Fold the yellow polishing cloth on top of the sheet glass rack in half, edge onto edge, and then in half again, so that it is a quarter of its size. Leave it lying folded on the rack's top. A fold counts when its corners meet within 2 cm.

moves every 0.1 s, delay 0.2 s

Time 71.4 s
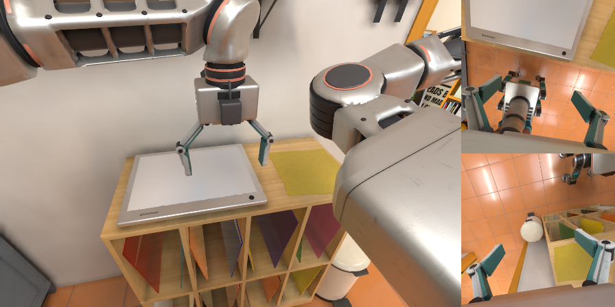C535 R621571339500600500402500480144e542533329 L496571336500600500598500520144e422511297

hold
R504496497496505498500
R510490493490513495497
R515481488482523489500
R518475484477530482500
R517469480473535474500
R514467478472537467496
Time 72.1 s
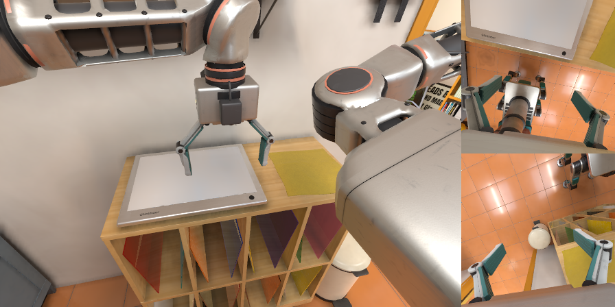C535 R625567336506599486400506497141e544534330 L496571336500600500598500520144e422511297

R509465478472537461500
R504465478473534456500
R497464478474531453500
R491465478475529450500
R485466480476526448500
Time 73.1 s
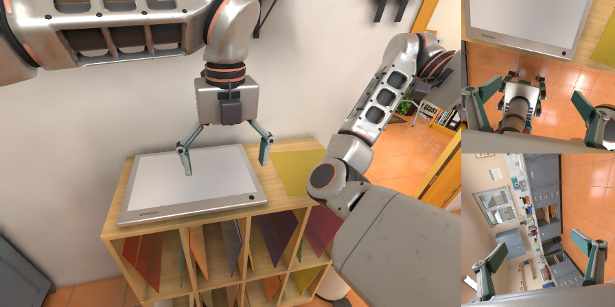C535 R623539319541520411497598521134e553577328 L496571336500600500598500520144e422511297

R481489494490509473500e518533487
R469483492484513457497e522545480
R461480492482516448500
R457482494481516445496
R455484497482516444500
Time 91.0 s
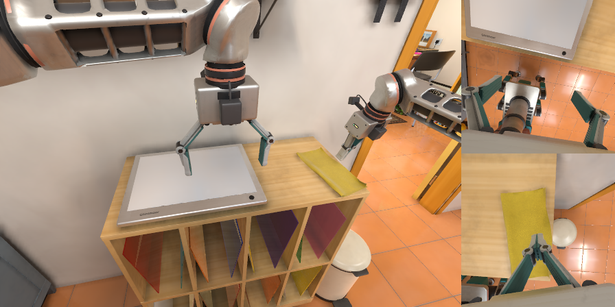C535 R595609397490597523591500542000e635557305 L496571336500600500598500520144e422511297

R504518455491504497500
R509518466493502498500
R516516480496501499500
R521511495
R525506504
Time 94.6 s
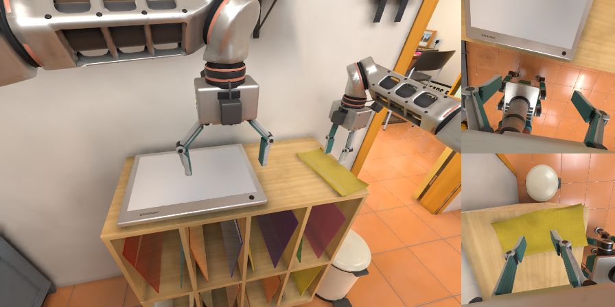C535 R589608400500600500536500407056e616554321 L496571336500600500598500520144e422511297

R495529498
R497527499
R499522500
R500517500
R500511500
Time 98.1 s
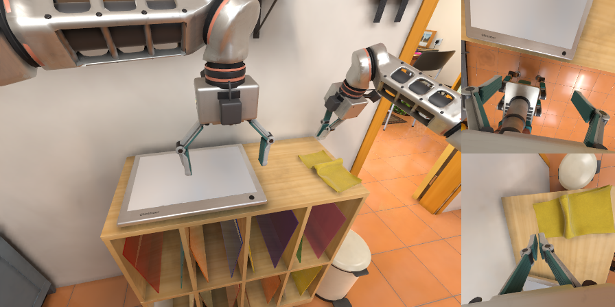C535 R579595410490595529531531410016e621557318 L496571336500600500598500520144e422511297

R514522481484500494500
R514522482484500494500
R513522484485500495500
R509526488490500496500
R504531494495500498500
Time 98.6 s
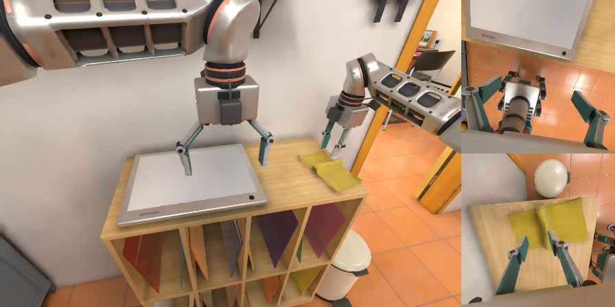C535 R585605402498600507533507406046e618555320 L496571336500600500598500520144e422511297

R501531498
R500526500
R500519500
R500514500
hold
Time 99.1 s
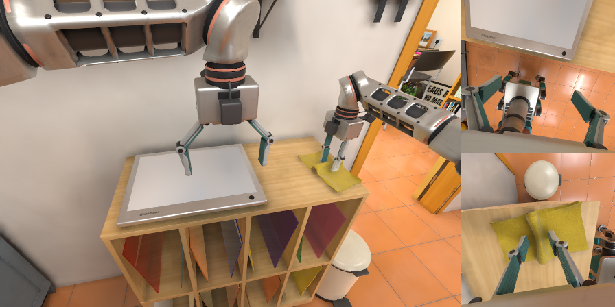C535 R586617399500600500533500406046e616558321 L496571336500600500598500520144e422511297

R500504500
hold
R500503500500500500490
R500503500500500500490
R500503500500500500490
R500503500500500500490
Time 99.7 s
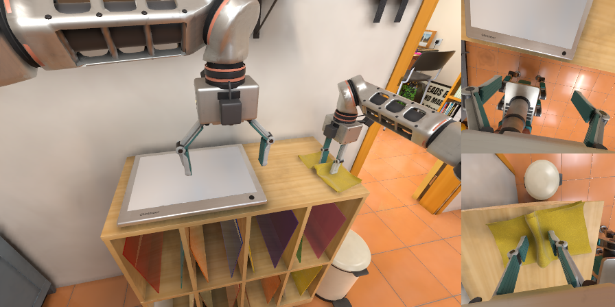C535 R586619400500600500533500406046e616560321 L496571336500600500598500520144e422511298

hold
R500503500500500500497
hold
hold
R500503500500500500490
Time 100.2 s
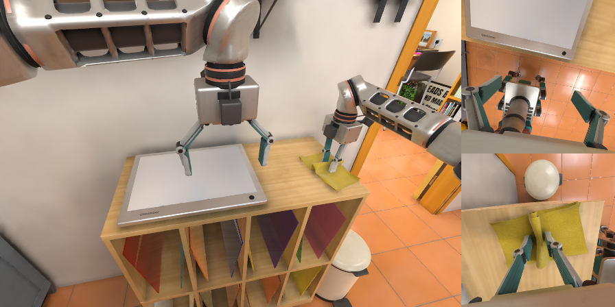C535 R586619399500600500533500406029e616560321 L496571336500600500598500520144e422511298

R500503500500500500490
R500503500500500500497
hold
hold
hold
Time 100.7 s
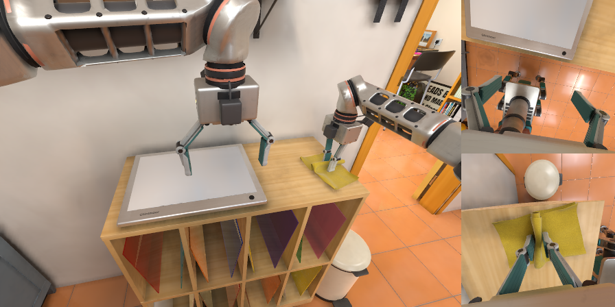C535 R586619399500600500533500406019e616560321 L496571336500600500598500520144e422511298

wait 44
R500503500499500500492
R500503500499500500492
R500504500500500500492
hold
hold
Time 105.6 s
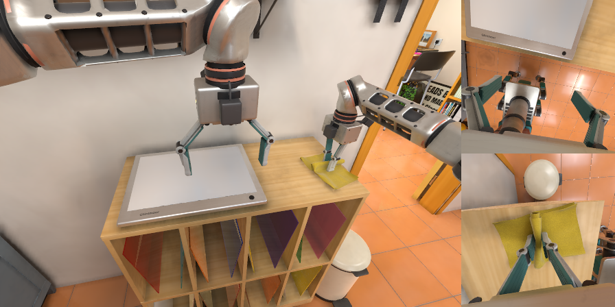C535 R586619400500600500533500406016e616560321 L496571336500600500598500520144e422511297

hold
hold
R501504500499500500494
R501503500
hold
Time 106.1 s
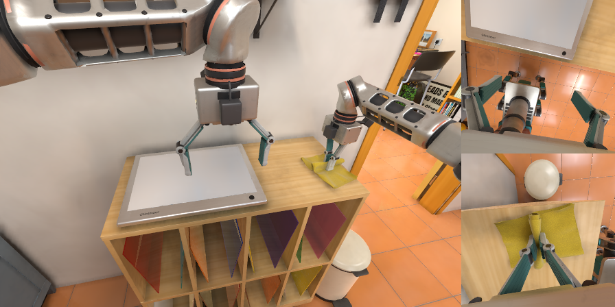C535 R586620399500600500533500406007e616560321 L496571336500600500598500520144e422511298

R500503500500500500500
hold
hold
R501498500
R501491500500500500490
R501479501502500501500
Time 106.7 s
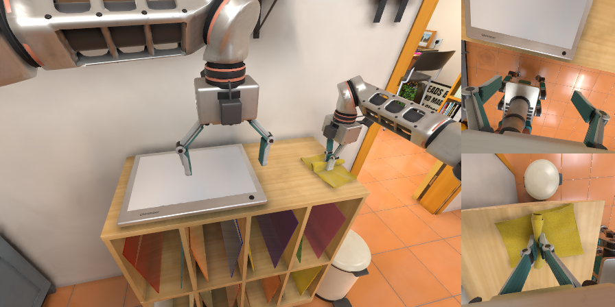C535 R586620400500600500533500406005e616560321 L496571336500600500598500520144e422511298

R500466501504500501500
R498457502509500503500
R496454505513500504500e519493488
R490459513516500506500
R484465522518500507500
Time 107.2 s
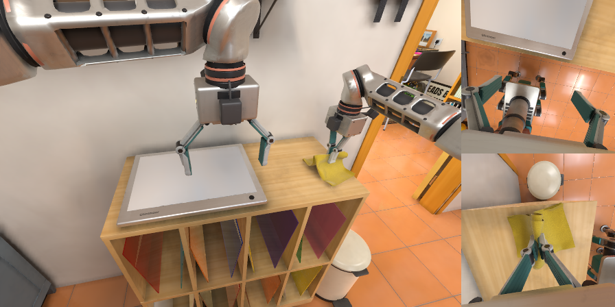C535 R586610400499600504533505406003e619556319 L496571336500600500598500520144e422511297

R477476530519500507500
R475485532518500507500
R481493523513500505500
R491497513
R497499504503500501500
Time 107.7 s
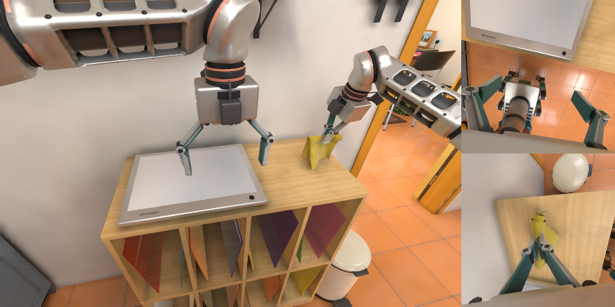C535 R579596409490595529531531410003e622558317 L496571336500600500598500520144e422511297

hold
hold
hold
hold
hold
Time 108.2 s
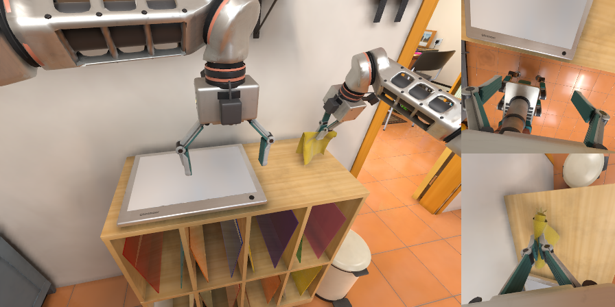C535 R577595412488593535531537412003e621559317 L496571336500600500598500520144e422511297

hold
hold
hold
hold
hold
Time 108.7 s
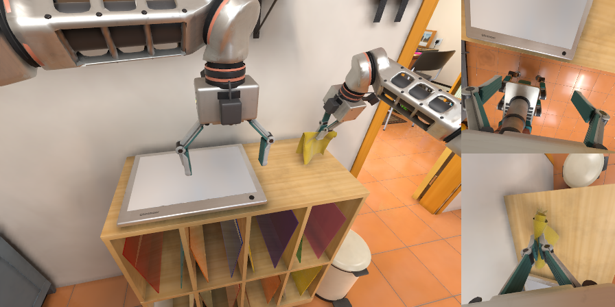C535 R577595412488593535531537412003e621559317 L496571336500600500598500520144e422511297

hold
R501501499508500503500
R502502497515500505500
R504503492521500507500
R505503486522500508500
R507504478519500507500
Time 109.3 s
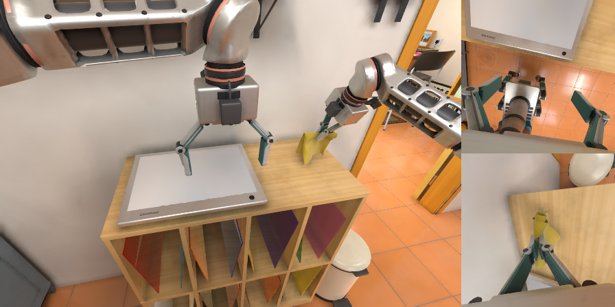C535 R577596411485589544529547416003e625562314 L496571336500600500598500520144e422511297

R509506471515499506500
R510509465
R509513462
R509518463
R508522464500500500500
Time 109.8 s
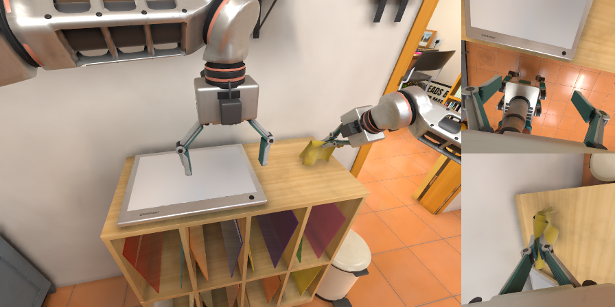C535 R580598401478574563525567430003e642569294 L496571336500600500598500520144e421511297

R507527467
R506531470
R504532475
R503531480
R502526487
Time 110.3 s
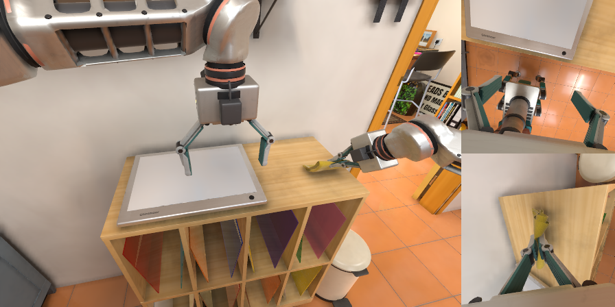C535 R584609386478574564525567430003e651564280 L496571336500600500598500520144e422511297

R502520492
R502512497
hold
hold
hold
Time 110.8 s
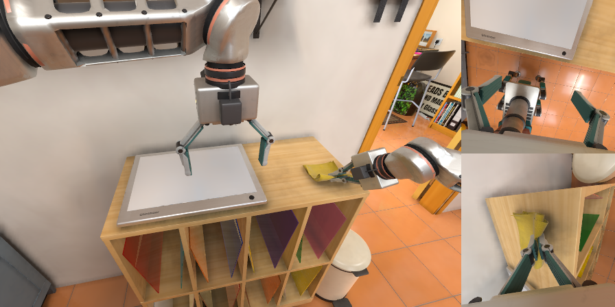C535 R585618381478574563525567430003e653563276 L496571336500600500598500520144e422511297

R500497500500500500521
R500495500
R500494500
hold
R501497497
R502497493
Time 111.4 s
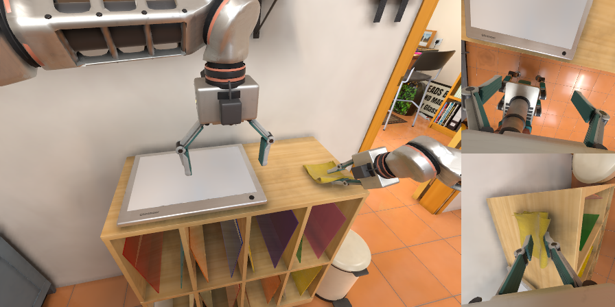C535 R585617381478574563525567430024e653562276 L496571336500600500598500520144e422511297

R505494486
R506492481
R508489477
R508487476499500500516
R509479476
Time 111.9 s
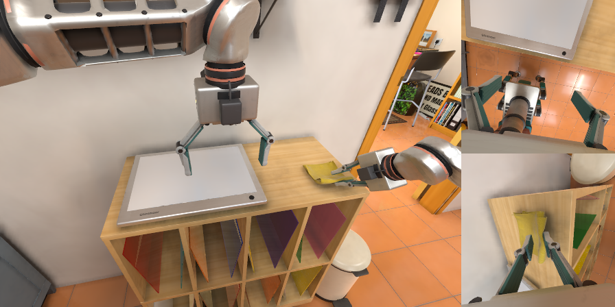C535 R586614376478574564525567430024e656555271 L496571336500600500598500520144e422511297

R509472478498500500540
R507464484494500498540
R505462489488500496540
R503462492483500494540
R503463493481500494540e490542535
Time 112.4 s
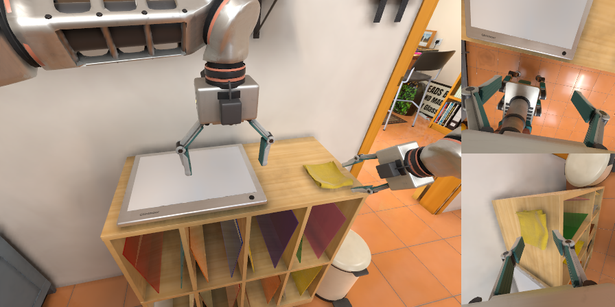C535 R590604368480577561525564428069e658542265 L496571336500600500598500520144e422511298

R502465492481499494540e484545544
R500466493482499494500
R498476494486499496500
hold
hold
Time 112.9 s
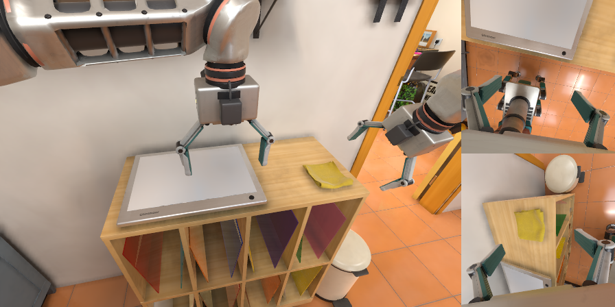C535 R591588364487592538531540414144e652557280 L496571336500600500598500520144e422511297

hold
hold
R493514514495501498460
R487527527490503497460
R480537538486503496460
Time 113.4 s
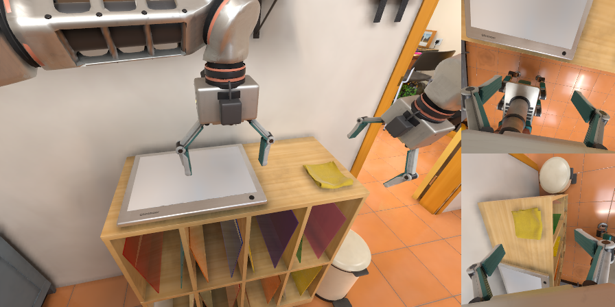C535 R591587364488593535531537412144e651558283 L496571336500600500598500520144e422511297

R480538540485504495460
R481536537485503494460e457503552
R482534535485503494460e457492548
R483534535485503495460e457486544
R485532533486504495480e457485539
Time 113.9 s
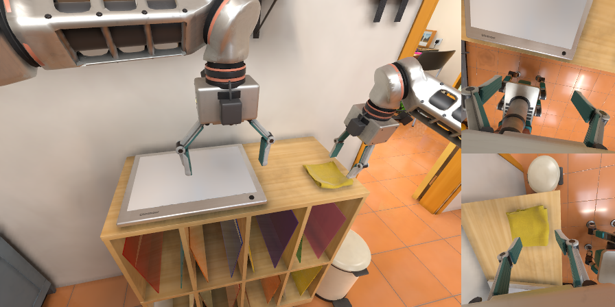C535 R583601379495599515528516405063e636564303 L496571336500600500598500520144e422511297

R490531522491503497500e468493527
R495528511e484504511
R499525503
R500521500501500500500
R498513500
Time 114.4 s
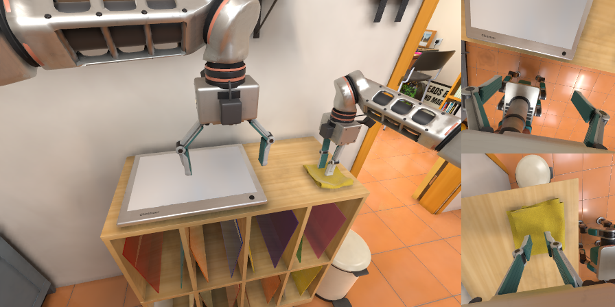C535 R578616389500600499525499403030e621562317 L496571336500600500598500520144e422511297

R496506498
R492502495
R489502493
R485502491
R482502489
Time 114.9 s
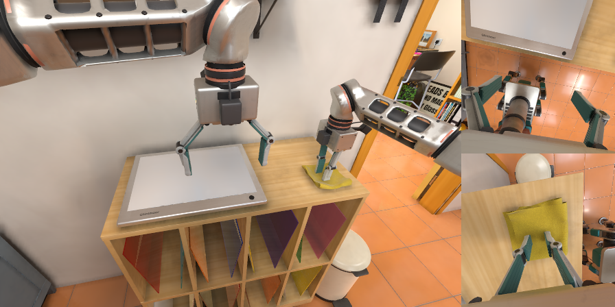C535 R577619388500600500525500403030e621564317 L496571336500600500598500520144e422511297

R480502488
R480502487
R481502488
R482502488
R484502489
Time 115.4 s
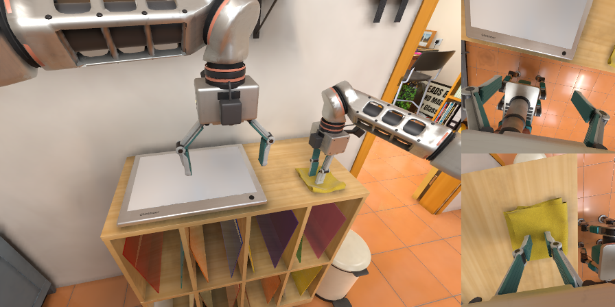C535 R569619384500600500525500403030e620565317 L496571336500600500598500520144e422511297

R486502491
R491502494
hold
hold
hold
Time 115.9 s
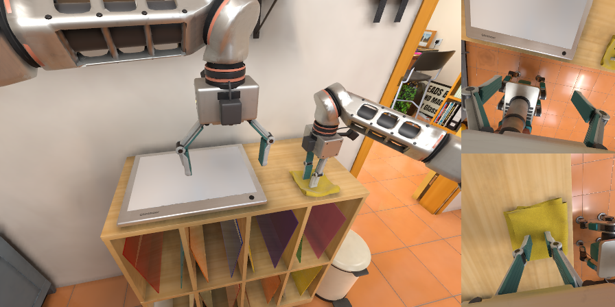C535 R564619380500600500525500403030e619566318 L496571336500600500598500520144e422511297

R502502500499503500500
R505502502499506500500
R512502506500511500500
R520502510500515500500
R527502513500518500500
R531502515500519500500e507495496
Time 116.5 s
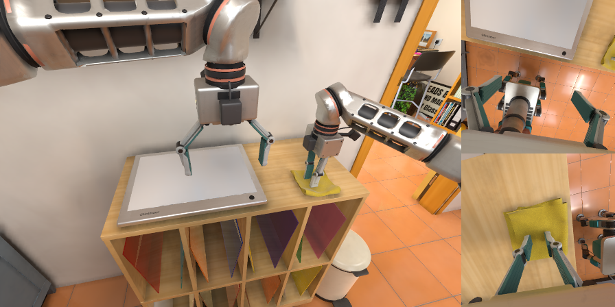C535 R566619381500600500518500402030e619566318 L496571336500600500598500520144e422511297

R533502516500518500500e507494496
R534502517500518500500
R533502517500516500500
R532502516500513500500
R530502514500508499500
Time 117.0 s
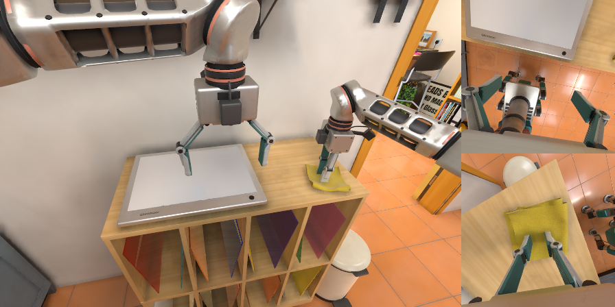C535 R579619388500600500489500401030e622564316 L496572336500600500598500520144e422511298

R527502513
R522502511
R517502508
R511502505
hold
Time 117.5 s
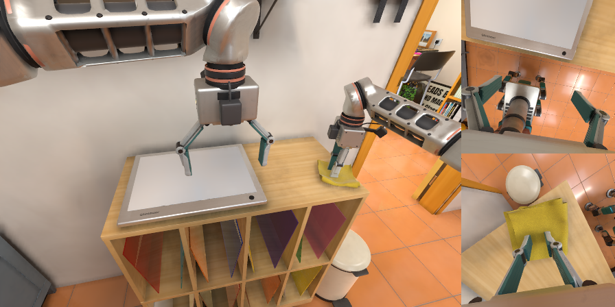C535 R589619393500600499482499402030e622563316 L496572336500600500598500520144e422511298

hold
hold
R505502502
R509502503
R511502504
R510502503
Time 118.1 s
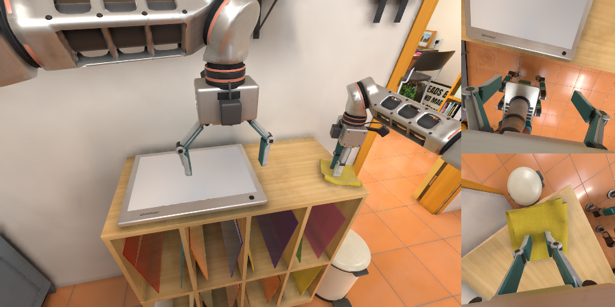C535 R591619394500600500482500402030e622562317 L496572336500600500598500520144e422511298

R507502502
hold
hold
hold
hold
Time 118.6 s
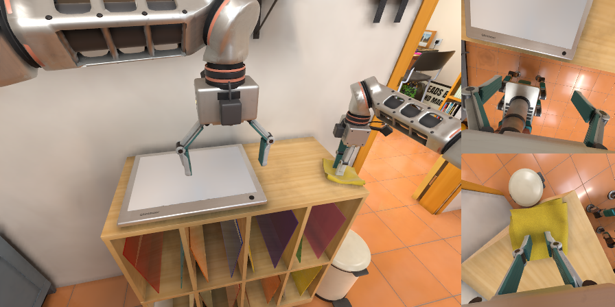C535 R594619395500600500482500402030e622562317 L496572336500600500598500520144e422511298

hold
R498502499
R494502498
R490502497
R486502496
R485502495
R484502495
R484502495
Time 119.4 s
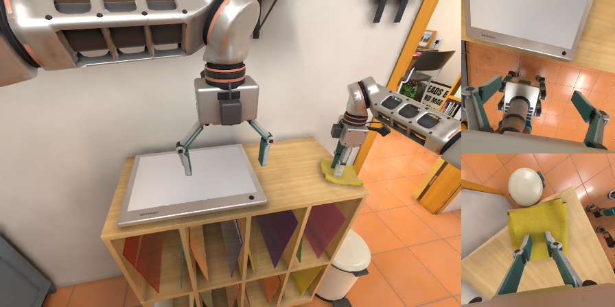C535 R591619395501600500482500402030e622562317 L496572336500600500598500520144e422511298

R483502495
R482502495
R482502495
R483502495
R484502495
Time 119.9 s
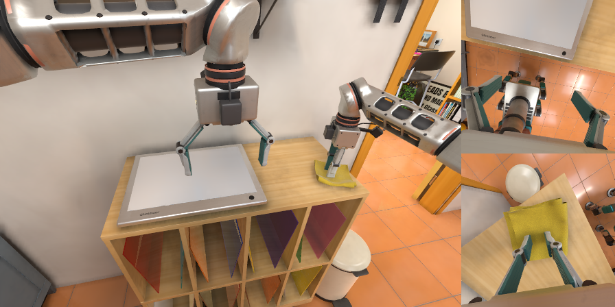C535 R584619392501600500482500402030e620563317 L496572336500600500598500520144e422511298

R485502495
R487502495
R491502497
hold
hold
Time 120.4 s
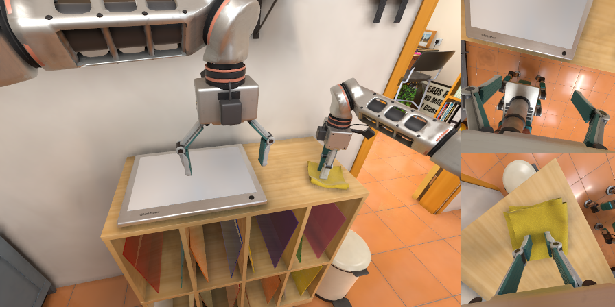C535 R578619391501600500482500402030e619564318 L496572336500600500598500520144e422511298

hold
R499497499
R500492499
R502482499
R506474497
R518470492
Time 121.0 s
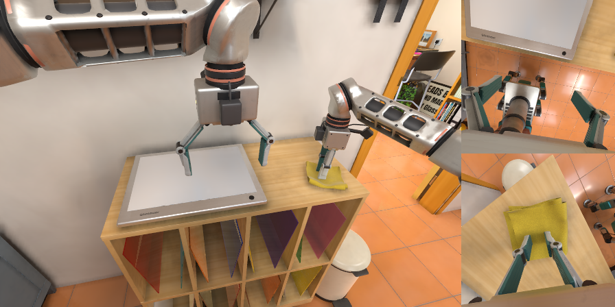C535 R577618390501600500482500402030e619563318 L496572336500600500598500520144e422511297

R530473486
R540481483
R540488482
R534494485
R526498488
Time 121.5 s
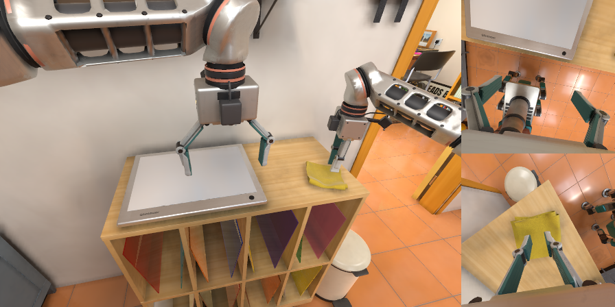C535 R585607386500600500482500402030e626558314 L496572336500600500598500520144e422511297

R515500493
hold
hold
R500500500
hold
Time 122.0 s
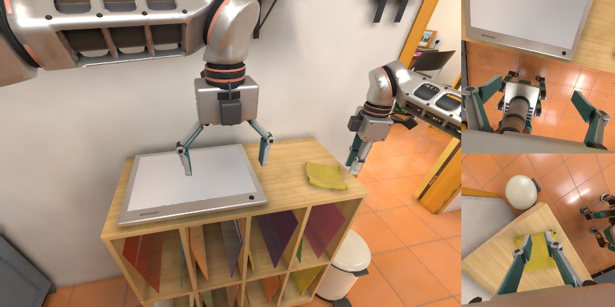C535 R595606382500600500482500402030e633556308 L496572336500600500598500520144e421511297

R501501501500501500540
R504506503500502501540
R507512505501504502540
R508516506501504503531
R507517506501504503500
R504515505
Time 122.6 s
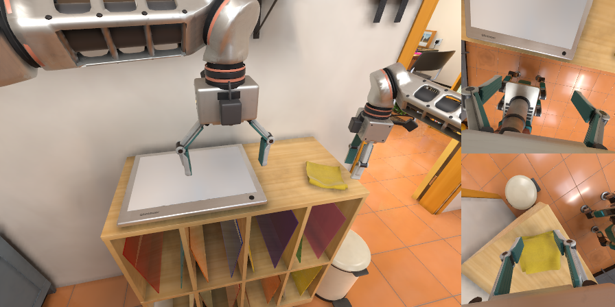C535 R597608383499600500480500402074e633557308 L496572336500600500598500520144e422511297

R501514504
R499513503
R498514501
R497514501
R496513500
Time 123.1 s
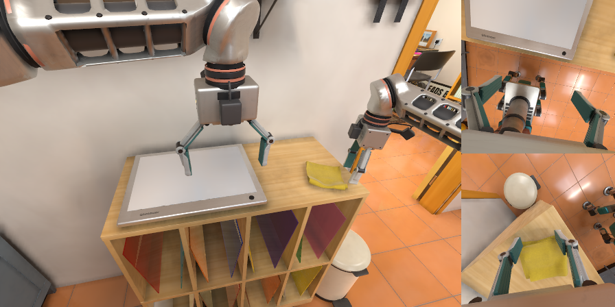C535 R598615385497600501477500403074e633561307 L496572336500600500598500520144e422511297

R496513501
R497511501
R498508500
R499504500
hold
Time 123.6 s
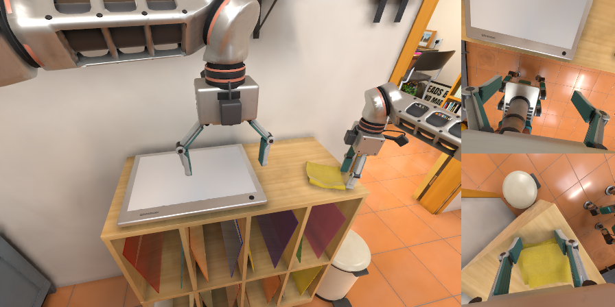C535 R597620385497600501477500403074e632563308 L496572336500600500598500520144e422511297

hold
R499503500499500496500
R499503500498500493504
R498503500498500493500
R499504499499500495509
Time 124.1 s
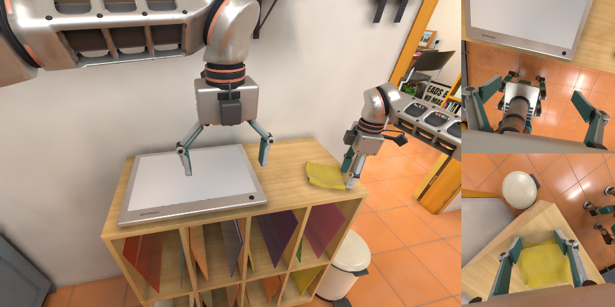C535 R596620385498600500477499403074e632563308 L496572336500600500598500520144e422511298

R500504497
R500504497
R500504497
hold
R501503499500500500497
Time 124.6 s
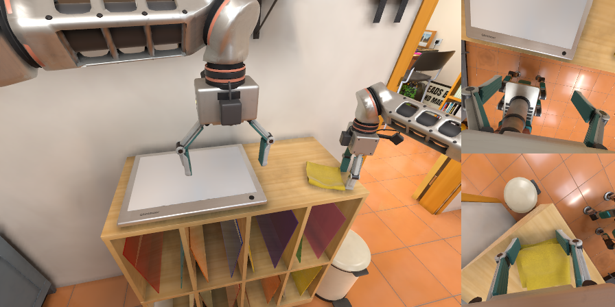C535 R596620384503600499477499403083e630562310 L496572336500600500598500520144e422511298

R501503499499500500509
hold
hold
hold
hold
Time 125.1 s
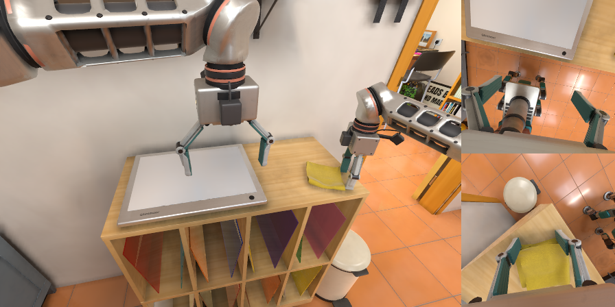C535 R596620384503600498477499403082e630562310 L496572336500600500598500520144e422511298

hold
R501500500
R502495499500500500500
R505487499501500502500
R507479497502500503500
R509473492
